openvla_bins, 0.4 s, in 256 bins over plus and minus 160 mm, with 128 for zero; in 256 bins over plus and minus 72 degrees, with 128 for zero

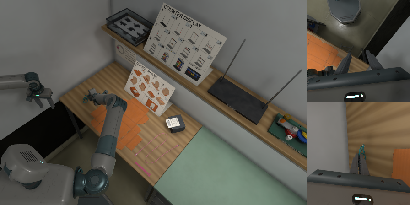R -525 -64 1688, -50 -15 85, 30 90 33, 5. L -693 24 1325, -10 56 82, -99 -5 -9, 60. Base. Camera 2308, 11 -56 -82

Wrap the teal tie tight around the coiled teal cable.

123 127 133 134 124 130 0 128 128 128 128 128 128 119 128 128 128
